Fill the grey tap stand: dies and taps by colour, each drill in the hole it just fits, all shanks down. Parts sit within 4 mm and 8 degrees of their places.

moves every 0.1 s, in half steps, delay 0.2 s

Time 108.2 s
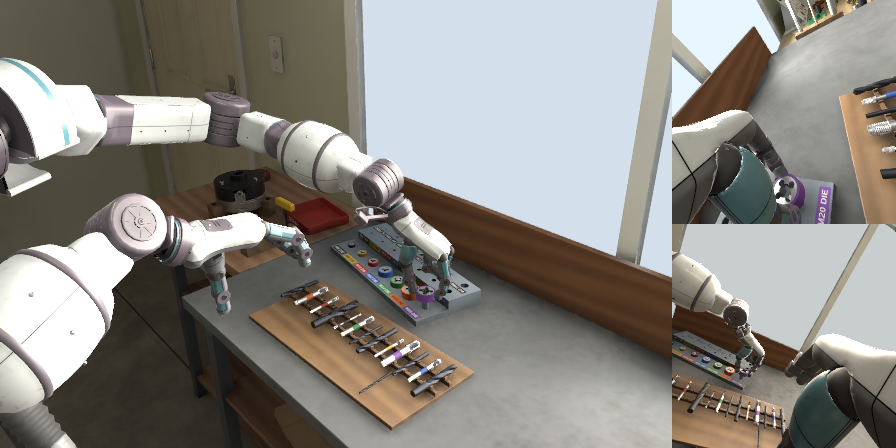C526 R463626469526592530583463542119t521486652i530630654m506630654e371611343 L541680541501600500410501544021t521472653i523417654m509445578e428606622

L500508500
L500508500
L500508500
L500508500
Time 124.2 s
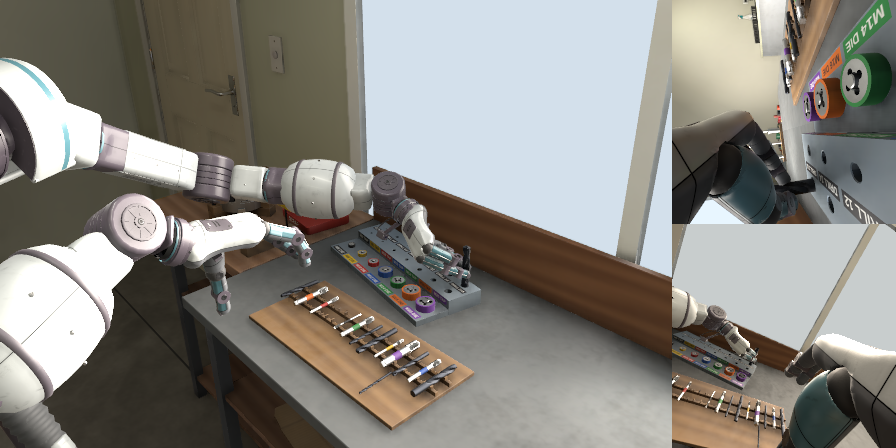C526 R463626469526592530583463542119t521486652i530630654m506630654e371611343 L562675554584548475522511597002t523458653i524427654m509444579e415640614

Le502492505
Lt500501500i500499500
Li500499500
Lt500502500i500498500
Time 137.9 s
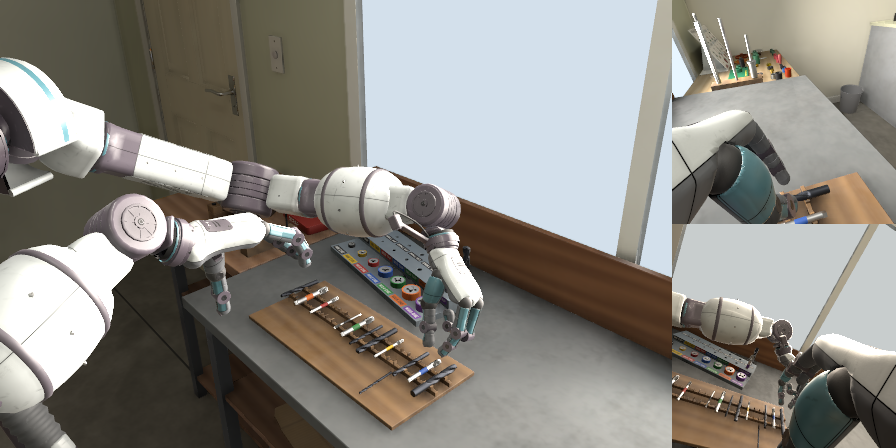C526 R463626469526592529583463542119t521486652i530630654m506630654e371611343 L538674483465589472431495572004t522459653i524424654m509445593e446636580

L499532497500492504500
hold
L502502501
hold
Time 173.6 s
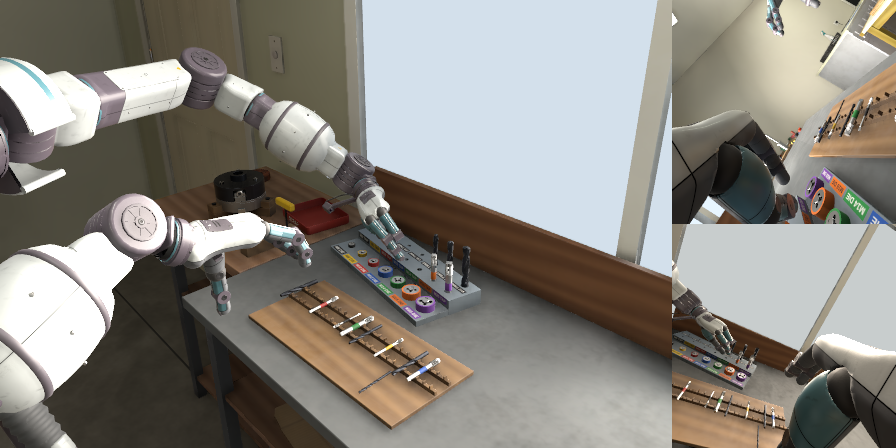C526 R463626469526592529583463542119t521486652i530630654m506630654e371611343 L525670561540577451498554584005t521460653i524424655m509445593e414584636

L461500416504496569500e526498484
L460502418511488568500e523492485
L461498416516480566500
L463500421518474558500
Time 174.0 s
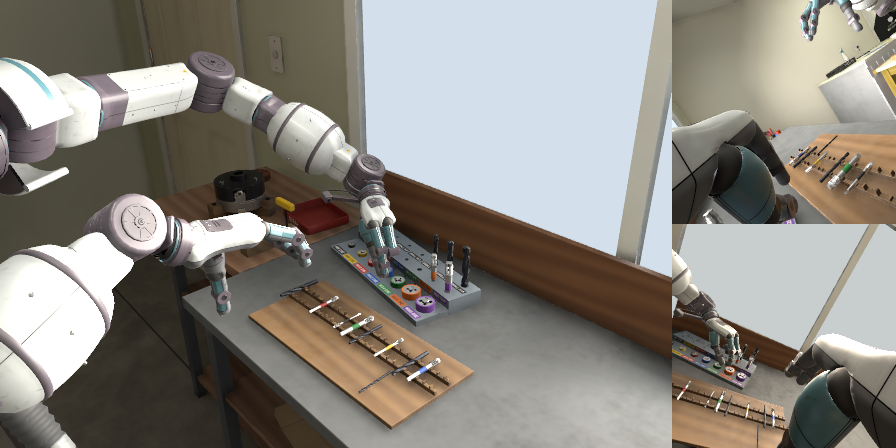C526 R463627469526592529583463542119t521486652i530630654m506630654e372612342 L515671545502588452472547584005t521460653i524424655m509445593e420585632

L467510437520470550500
L471510441520466546500
L473514446521464539500
L475522456519466534500
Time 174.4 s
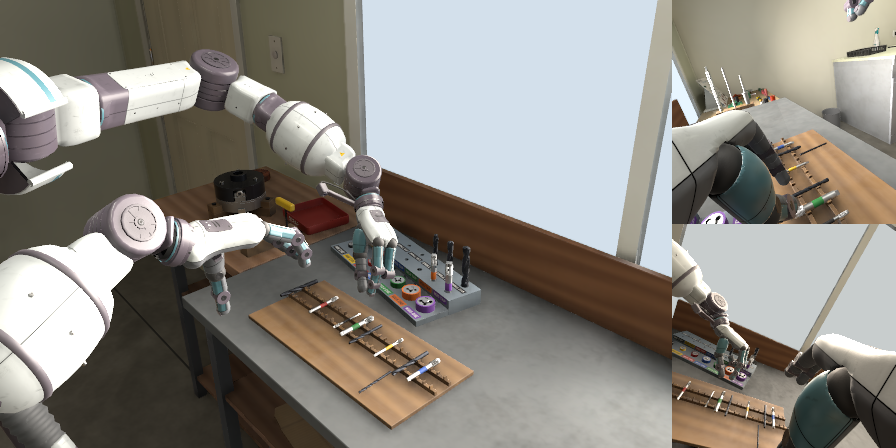C526 R463626469526592529583463542119t521486652i530630654m506630654e371611343 L507672531476589462443519580005t521460653i524424655m509445593e423583630

L481528466516470526500
L489536481512478517500
L497534492506486510500
L500522500
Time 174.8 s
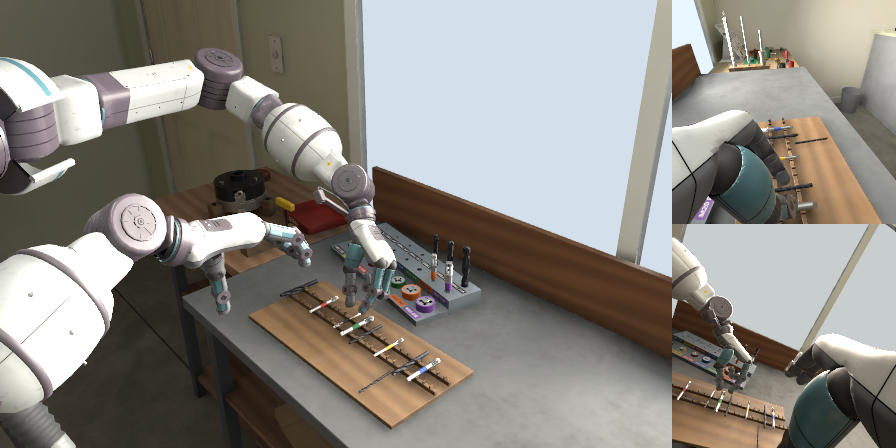C526 R463626469526592530583463542119t521486652i530630654m506630654e371611343 L503677524467588466426498567005t521460653i524424655m509445593e425583628

L499508502
hold
hold
L499512502
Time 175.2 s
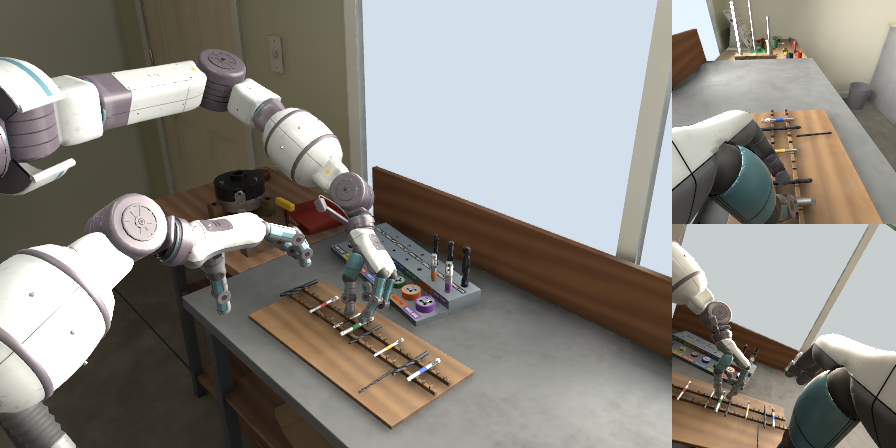C526 R463626469526592529583463542119t521486652i530630654m506630654e371611343 L503680524466588466424496565005t521460653i524424655m509445593e426583628

L498524504
L498532504
L499530502
L498526499
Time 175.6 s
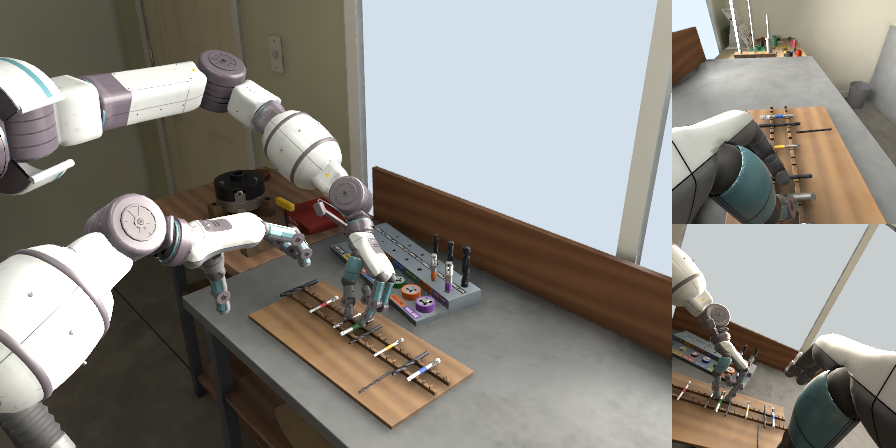C526 R463626469526592529583463542119t521486652i530630654m506630654e371611343 L503684524466588466424496565005t521460653i524424655m509445593e427584627

L498518499
L500510500
L500504500502498501500
hold
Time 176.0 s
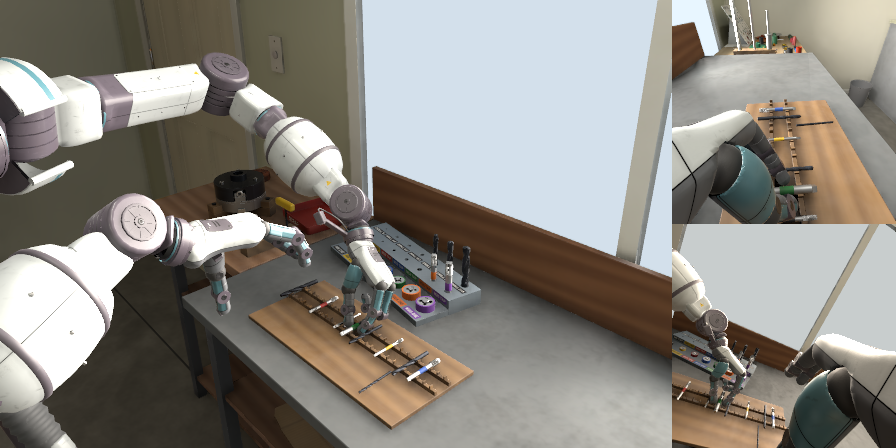C526 R463626469526592529583463542119t521486652i530630654m506630654e371611343 L502688524466588466424496565005t521460653i524424655m509445593e428585626

L500500500i500502500
Lt500497500i501505500
hold
Lt500497500i501505500
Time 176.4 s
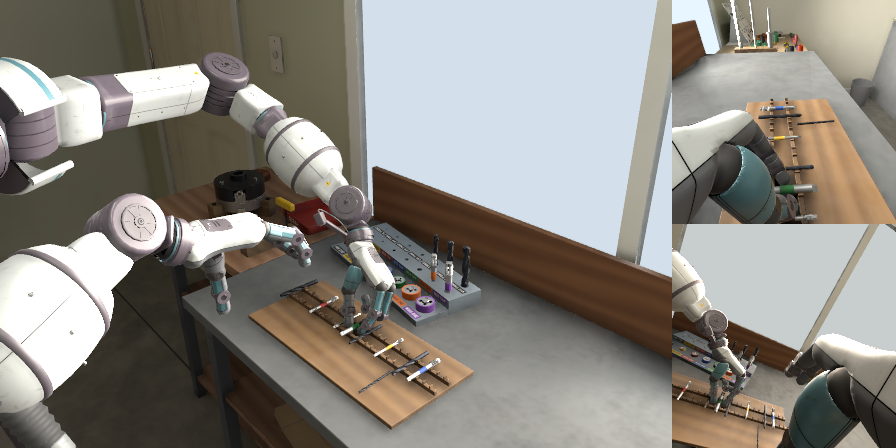C526 R463626469526592530583463542119t521486652i530630654m506630654e371611343 L502688524466588466424495564004t521460653i524426655m509445593e428585626

Lt500497500i501505500
Lt500501501i500501500
Lt500496499i500505498m500500499
Lt501491497i501510496m500501496
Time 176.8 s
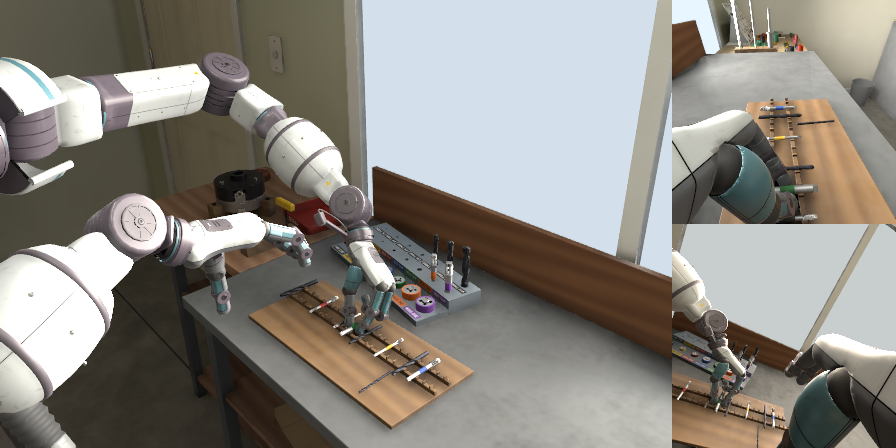C526 R463626469526592530583463542119t521486652i530630654m506630654e371611343 L503688524466588466424495564000t522457653i525430656m509445593e428585626

Lt501486496i502514495
Lt501488496m500500496
Lt501487496i502514495m500500496
Lm500500496
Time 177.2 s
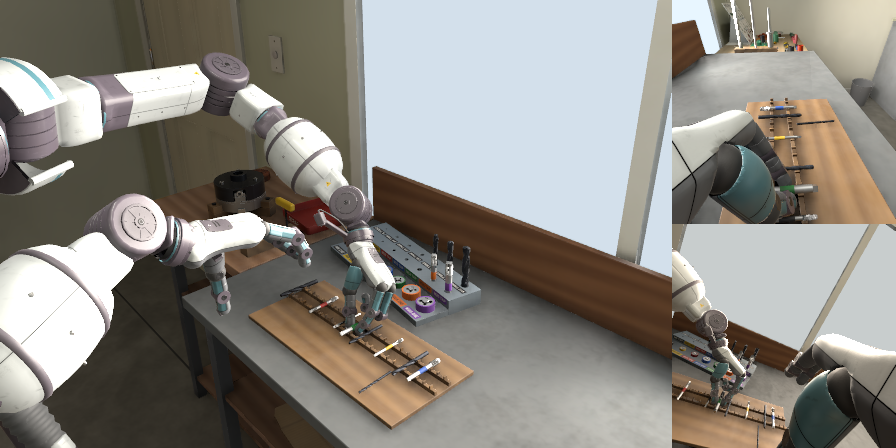C526 R463626469526592530583463542119t521486652i530630654m506630654e371611343 L502688524466588466424495564000t521456653i524431655m509446589e428585626

Lm500500496
L500498500m500500496
L500482500
L501464503499504497500m500500496
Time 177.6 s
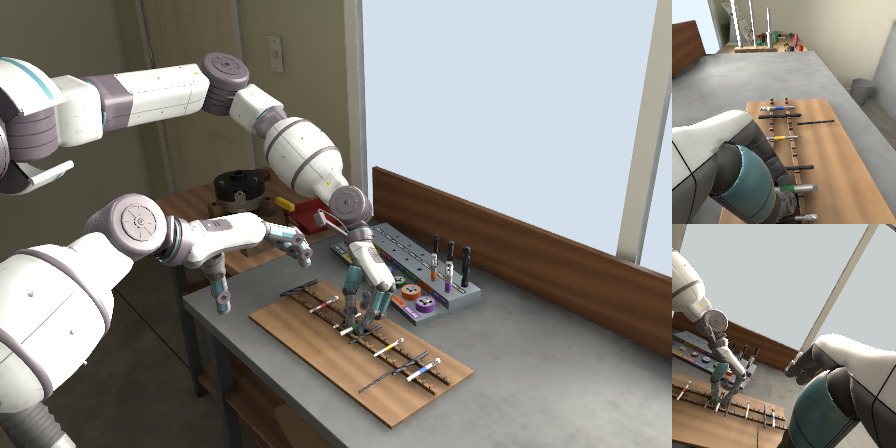C526 R463626469526592530583463542119t521486652i530630654m506630654e371611343 L502688524466588466424495564000t521456653i524431655m509446584e428585626

L508446511501512489500
L516438521501522480500
L530440539501534467500t502488496m500499498
L538450554500540455500
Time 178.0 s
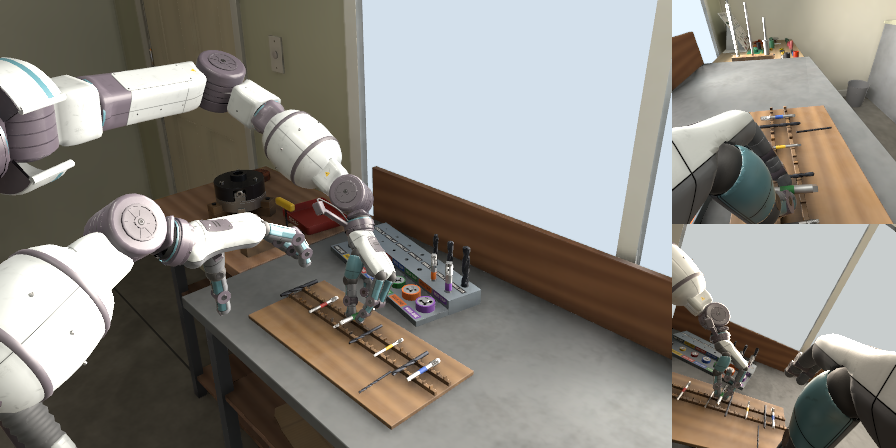C526 R463626469526592530583463542119t521486652i530630654m506630654e371611343 L504679527470590469429500570000t521456653i524431655m509446580e425583629

L545460567500540446500
L548468571501536440500
L547476572503532436500
L545482571502526436500
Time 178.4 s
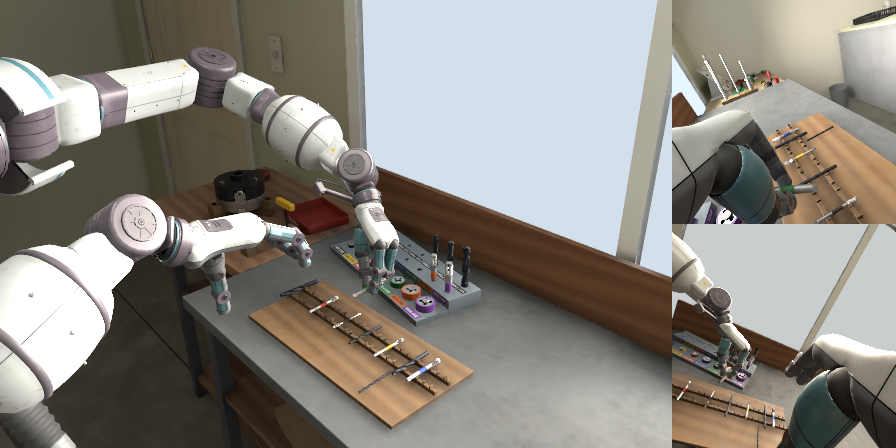C526 R463626469526592530583463542119t521486652i530630654m506630654e371611343 L514670539497597475454521586000t521456653i524431655m509445579e419582633

L542486568504518437500
L540492562509514437500
L537494556511510441500
L532498552511506447500
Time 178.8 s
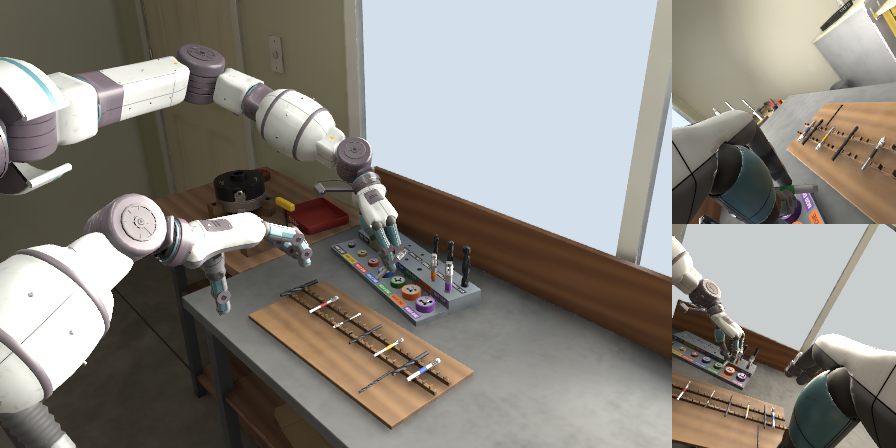C526 R463626469526592530583463542119t521486652i530630654m506630654e371611343 L524667553535590476479533592000t521456653i524431655m509445579e412581638

L529500546509504451500
L526504542510504453500
L527504540511502456500
L525508539512502457500
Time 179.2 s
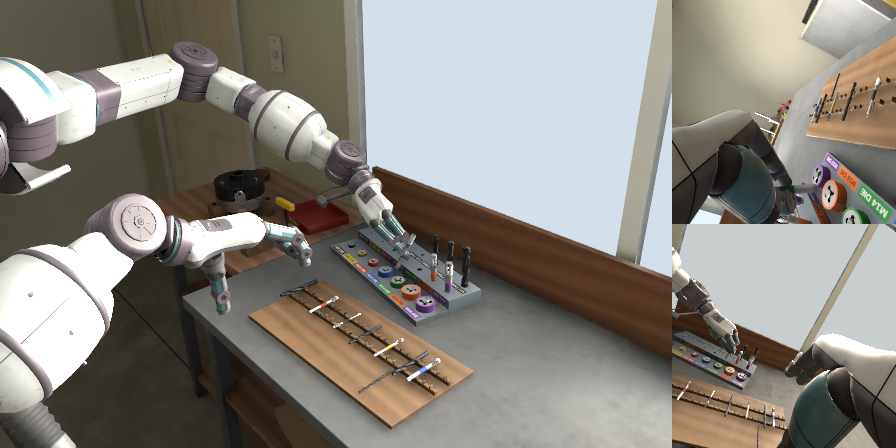C526 R463626469526592530583463542119t521486652i530630654m506630654e371611343 L532666563564574480494531595000t521456653i524431655m509445579e408580640

L524514537513500460500
L521520530513498464500
L516522521512498472500
L512520517508498479500
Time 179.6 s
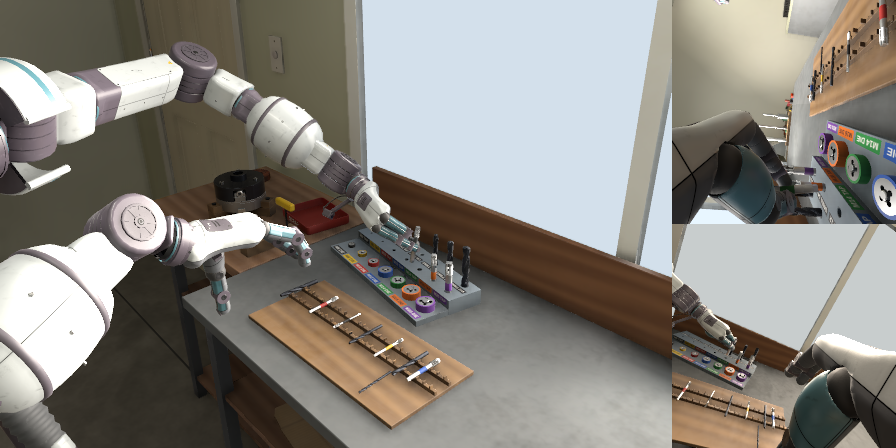C526 R463626469527592530583463542119t521486652i530630654m506630654e371611343 L537668571582556485502523597000t522456653i524431655m509445579e408581640

L506518510504500487500
L503514504
L500508500501500498500
hold
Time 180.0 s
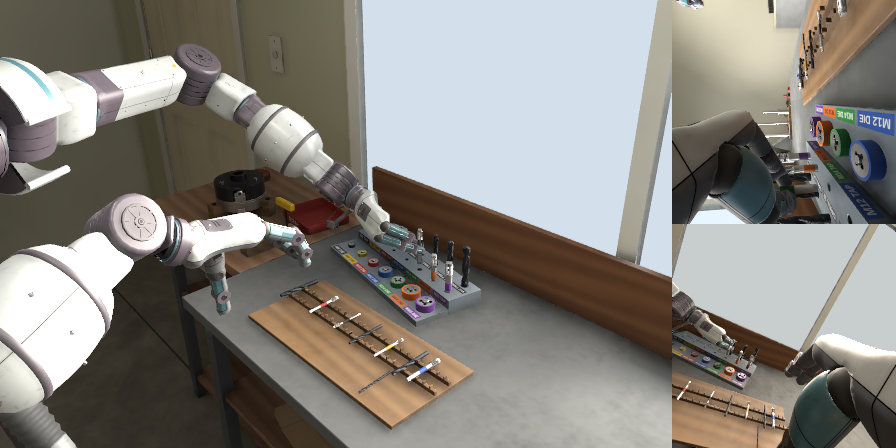C526 R463626469526592529583463542119t521486652i530630654m506630654e371611343 L539671573587547487504520598000t522456653i524431655m509445579e409582639

hold
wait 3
L499504497
L499508497
L500510500
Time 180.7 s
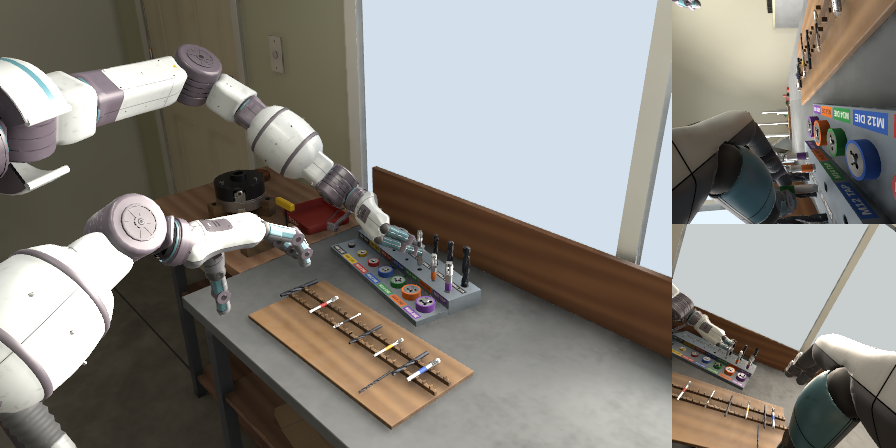C526 R463626469526592530583463542119t521486652i530630654m506630654e371611343 L539671573587547488503519598000t522456653i524431655m509445579e410582639

L500508500
L500506500
L500506500
L499508502
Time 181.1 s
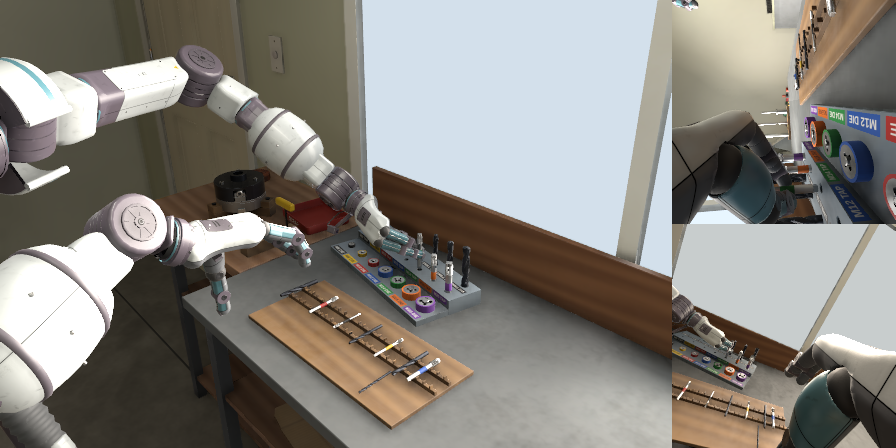C526 R463626469526592529583463542119t521486652i530630654m506630654e371611343 L539673573587547487504519598000t522456653i524431655m509445579e411583638

L500510500
L500510500
L500510500
L500512500
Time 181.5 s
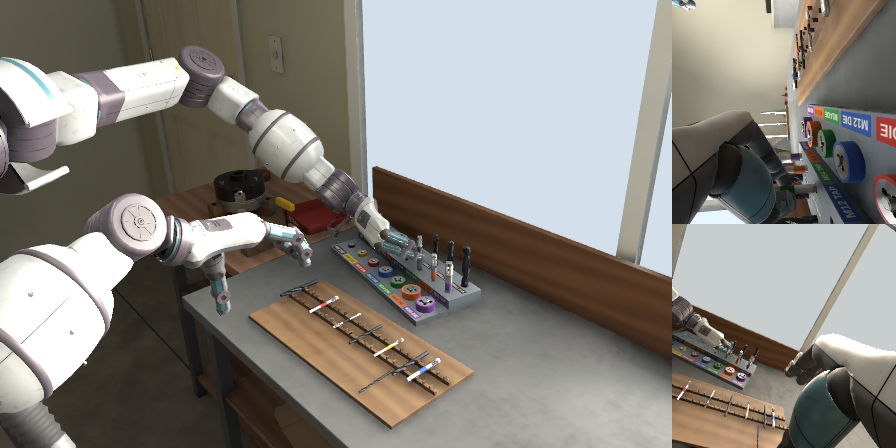C526 R463626469526592529583463542119t521486652i530630654m506630654e371611343 L540675573587547488503519598000t522456653i524431655m509445579e411583638

L498512499
L498512499
L500510500
L502510501
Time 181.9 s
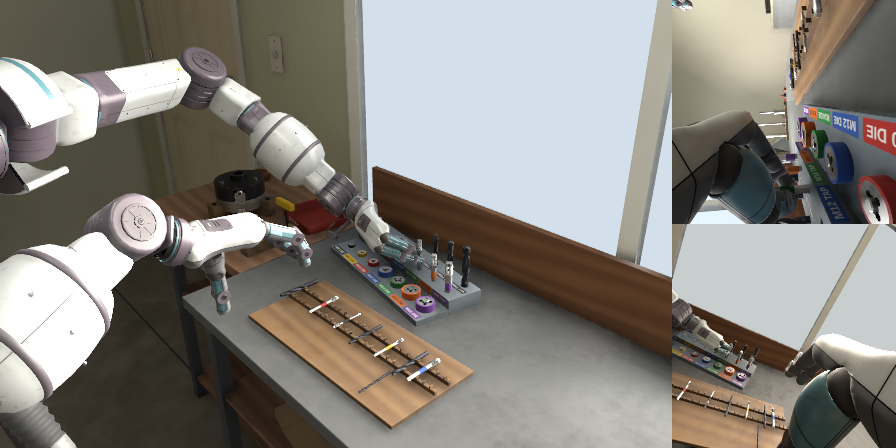C526 R463626469526592529583463542119t521486652i530630654m506630654e371611343 L539678573587547488504519598000t522456653i524431655m509445579e412584637

L500512500
L500512500
L500510500
hold
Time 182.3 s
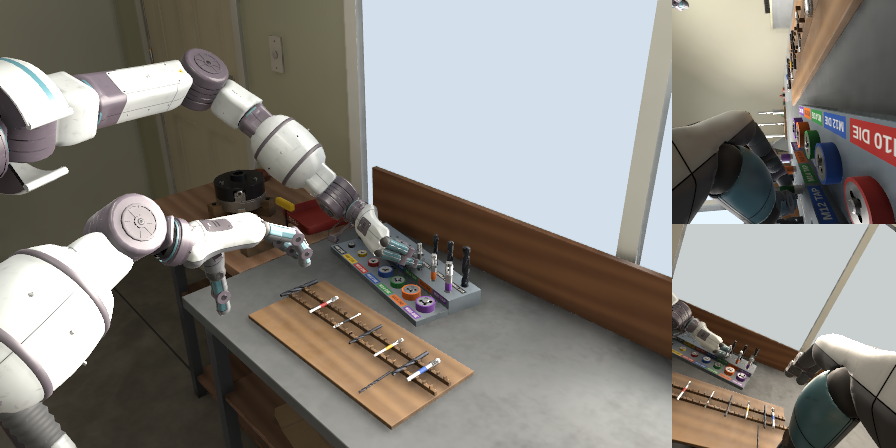C526 R463626469526592529583463542119t521486652i530630654m506630654e371611343 L539680573587547488504519598000t522456653i524431655m509445579e414585636

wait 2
Lt501494498i501506498
Lt499500500i500501500
Lt500501500i500499500
hold
Lt500501500i500499500
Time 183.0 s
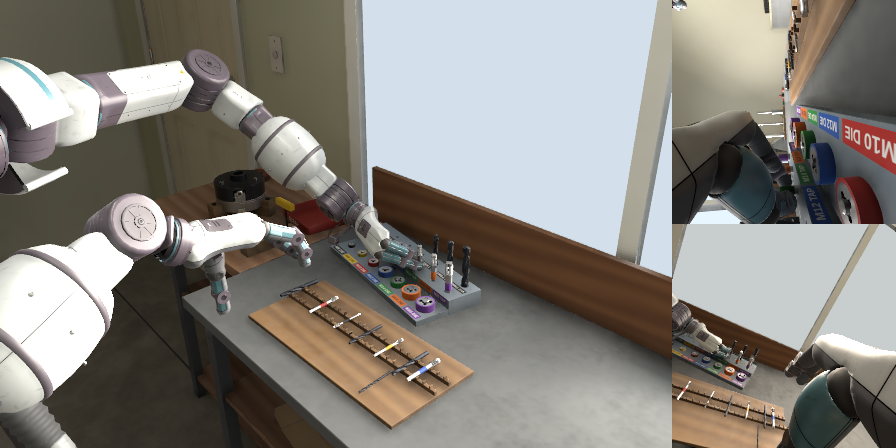C526 R463626469526592530583463542119t521486652i530630654m506630654e371611343 L539681573587547488503519598000t521457653i524430655m509445579e414585636

Li500499500
Lt500503500i499497500
hold
Li499497500m500500501
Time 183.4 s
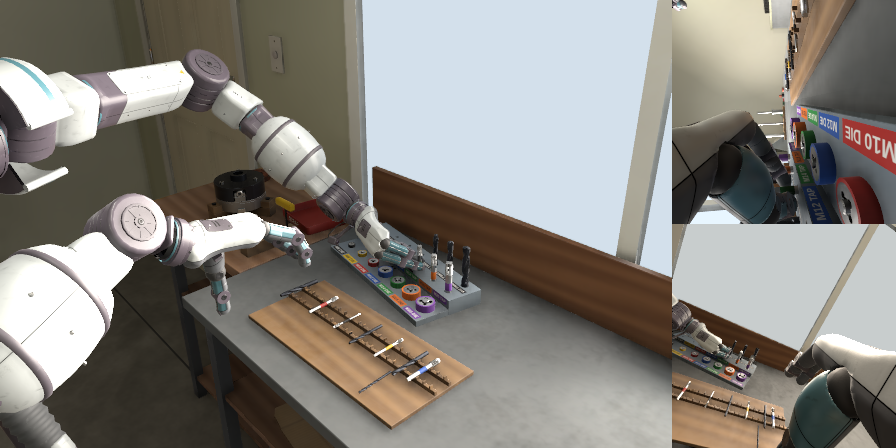C526 R463626469526592530583463542119t521486652i530630654m506630654e371611343 L539681573587547488503519598002t521459653i524428655m509445579e414585636

Li499497500m500501506
L488492501t501499500i500497500m500501505
L469480505t500499500m500501509
L454472506497506505500i500499500m500500505
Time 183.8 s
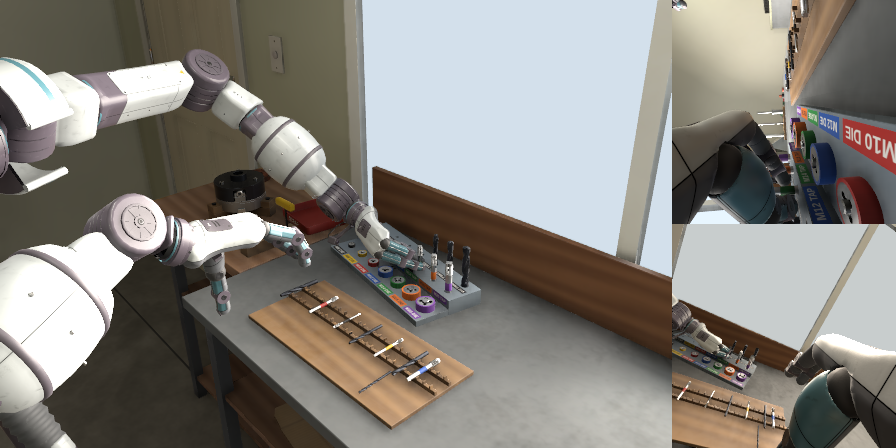C526 R463627469526592530583463542119t521486652i530630654m506630654e371611343 L539680573587547488504519598005t521461653i524424655m509446583e413585637

L450470506495518515500m500499505
L453474505494528521500m500500503
L457480505494540526500m500501504
L459486502494550530500m500500503
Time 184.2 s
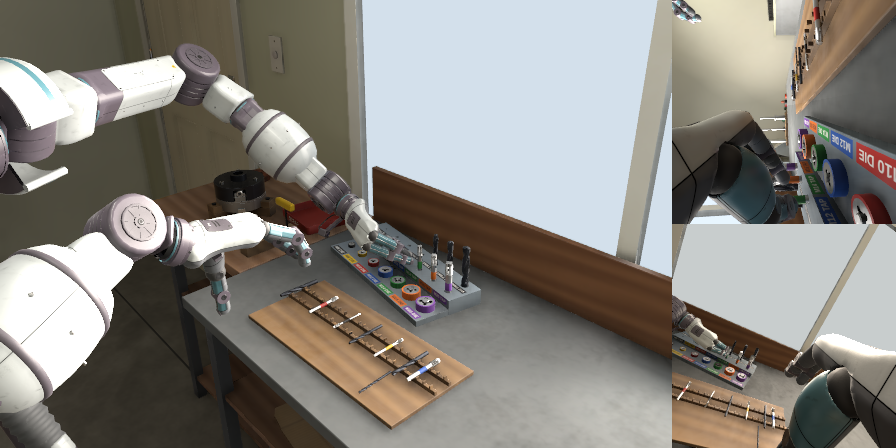C526 R463626469527592530583463542119t521486652i530630654m506630654e371611343 L530675573583552480510522597005t521460653i524424655m509445589e406580641

L459490502497558530500
L455492500498564526500t500501500
L451494500500568518500
L450494497502570510500
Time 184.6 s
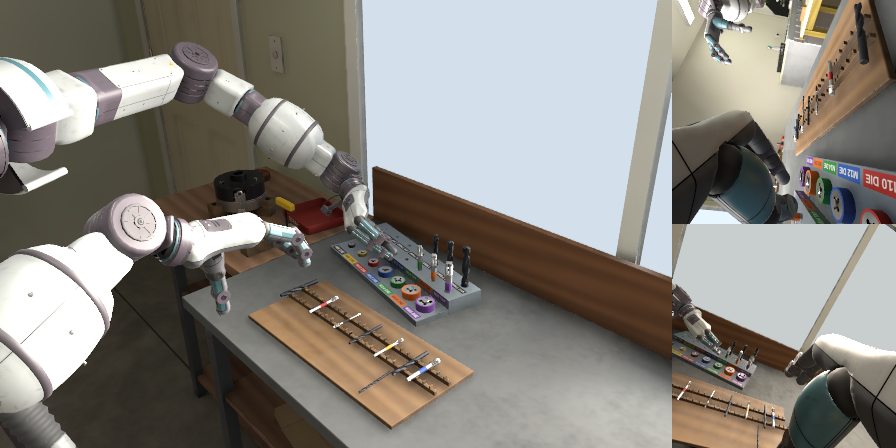C526 R463626469526592529583463542119t521486652i530630654m506630654e371611343 L520672573561564453538529588005t521460653i524424655m509446592e410582638

L449496495505570503500
L449496490511570496500
L446496487515568487500
L446496487520566483500
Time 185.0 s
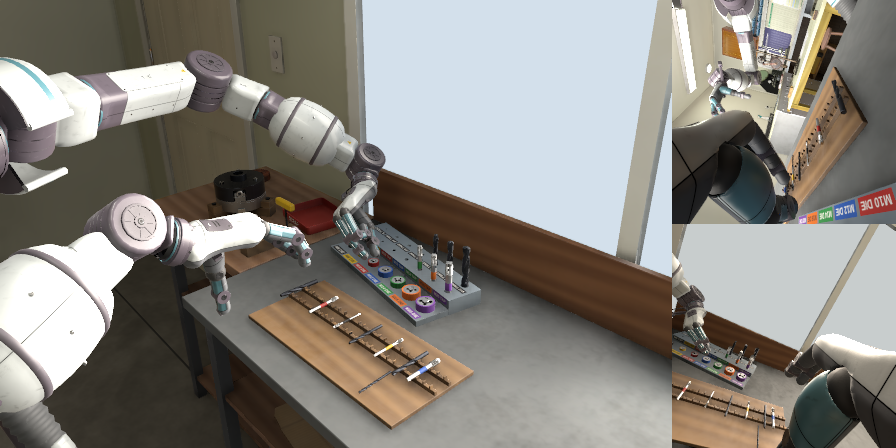C526 R463626469526592529583463542119t521486652i530630654m506630654e371611343 L507671571527569432577528558006t521461653i524424655m509445592e420586632

L446496487526562479500
L448496483529560477500
L448496483534556472500
L448496483538554472500
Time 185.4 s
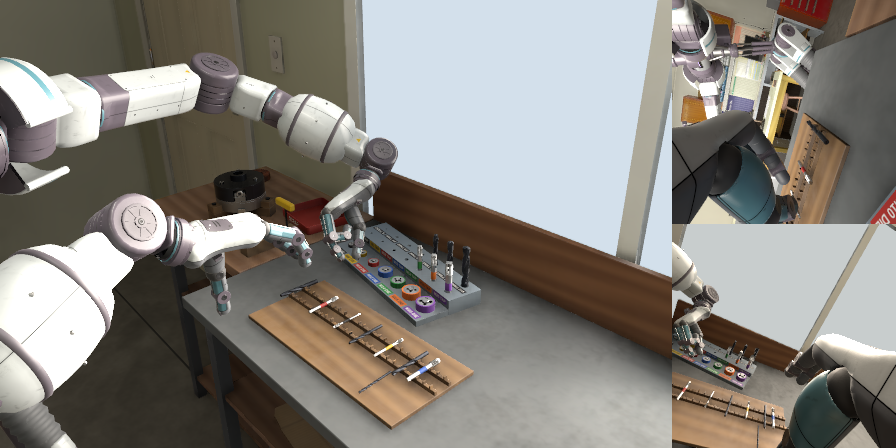C526 R463626469526592529583463542119t521486652i530630654m506630654e371611343 L496671569510575435596511527006t521461653i524424655m509445592e421585632

L450498484541550471500
L452498480546546471500
L453500481547542472500
L453502481551540474500
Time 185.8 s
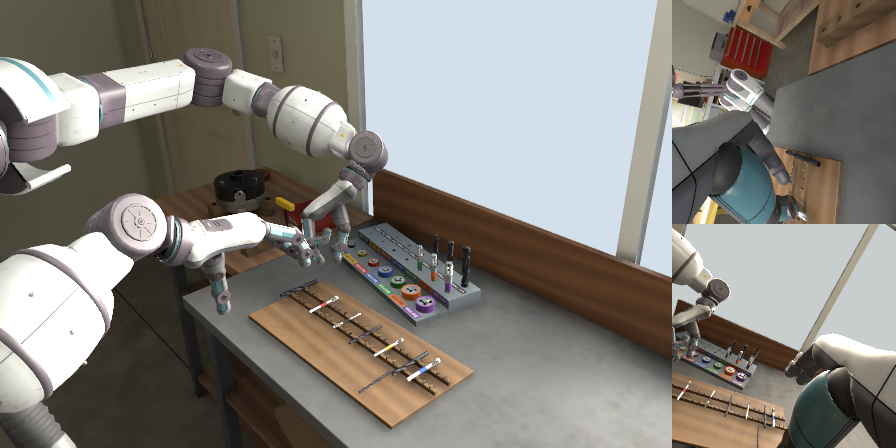C526 R463626469526592530583463542119t521486652i530630654m506630654e371611343 L486671567507589454599488491006t521461653i524424655m509445592e417582635

L455504482553538475500
L456506480555536474500
L458510481556532477500e545508469
L460514482558528477500
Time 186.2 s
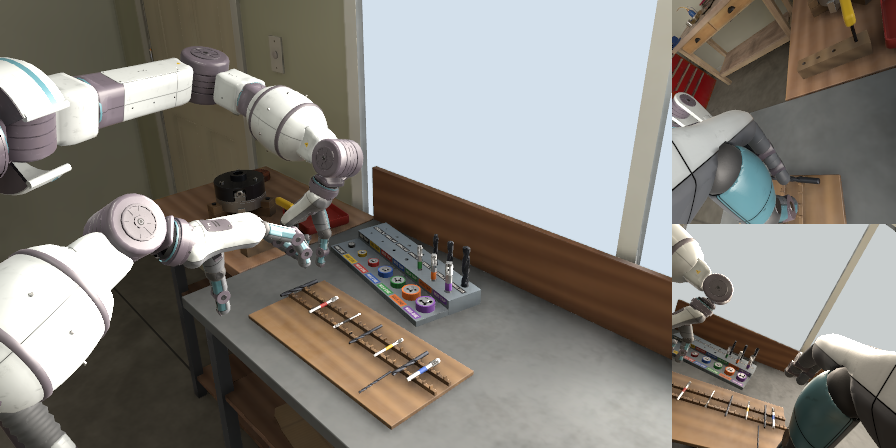C526 R463626469526592530583463542119t521486652i530630654m506630654e371611343 L477672564517597485588478459006t521461653i524424655m509445592e419582633

L468516484556524481500
L471526486551520483500
L480532490539514488500
L489538495529508492500
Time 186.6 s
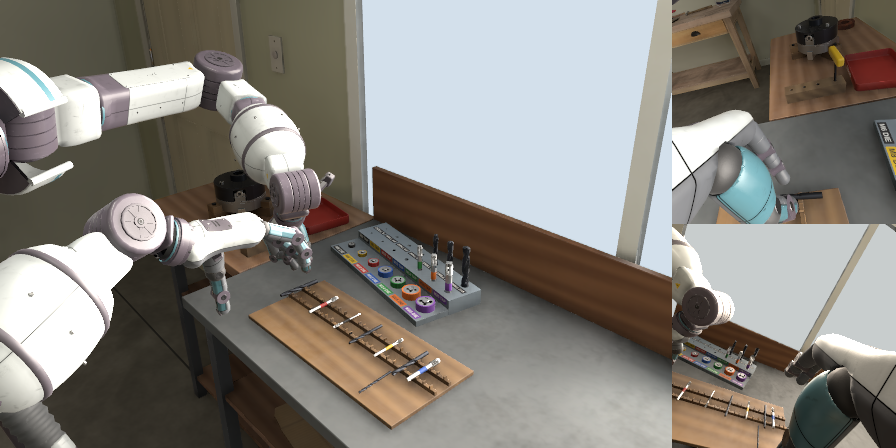C526 R463626469526592529583463542119t521486652i530630654m506630654e371611343 L470674563532593518575486436006t521461653i524424655m509445592e430586624

L496528498517504497500
hold
hold
hold
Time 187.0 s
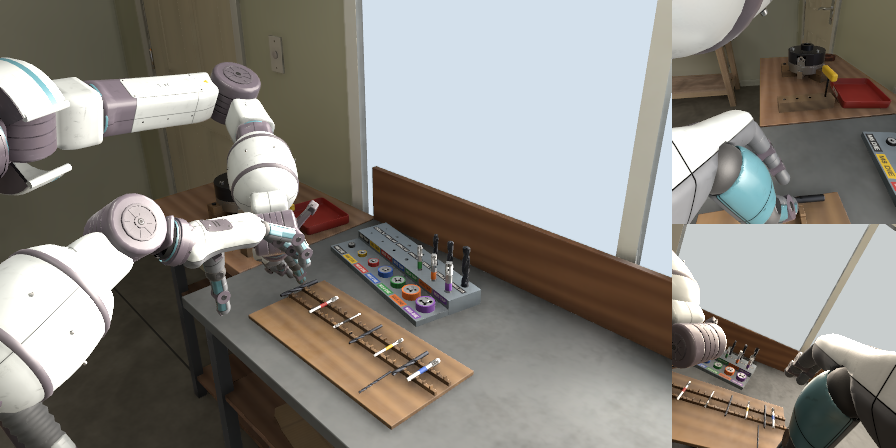C526 R463626469526592529583463542119t521486652i530630654m506630654e371611343 L468680562538587532571495430006t521461653i524424655m509445592e436590618

L500512504498498499500
L501524507
L501532507
L501532503
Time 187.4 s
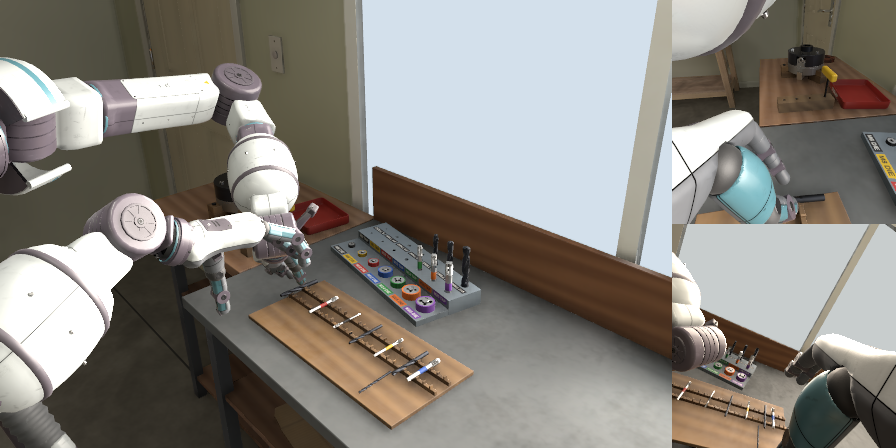C526 R463626469527592530583463542119t521486652i530630654m506630654e371611343 L468682562538587532572494430006t521461653i524424655m509445592e436591619

L502528501499500497500
L500520500
hold
hold
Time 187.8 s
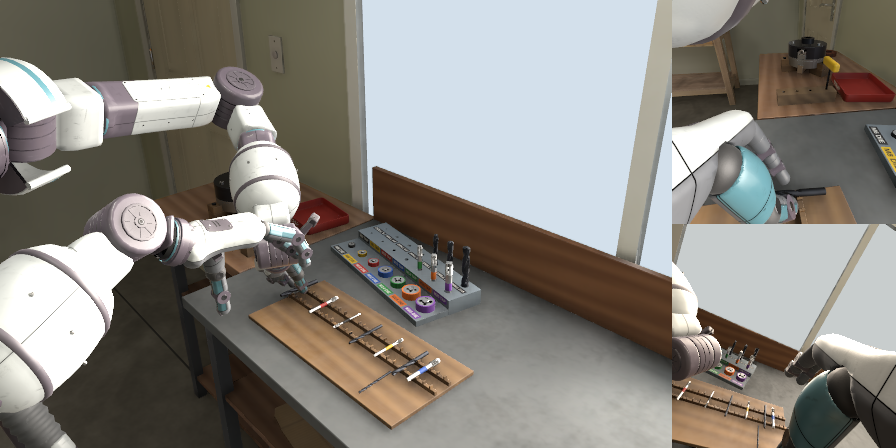C526 R463626469526592529583463542119t521486652i530630654m506630654e371611343 L469688563539586532572493431006t521461653i524424655m509445592e436593618

L500500500
Lt500497500i500504500
Lt500496500i500505500
Li500505500
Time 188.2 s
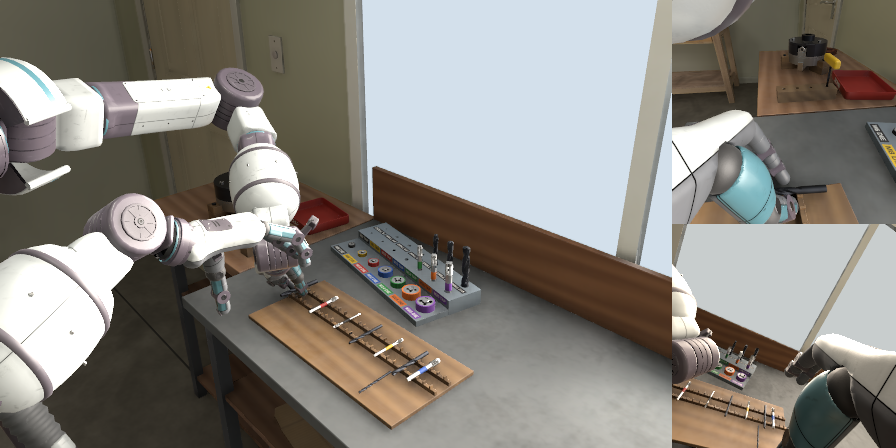C526 R463626469526592530583463542119t521486652i530630654m506630654e371611343 L469689563539586532572493431006t521461653i524424655m509445592e436593617

Lt500496500i501506500
Lt500496500i501506500
Li501506500
Lt501496499i501505498
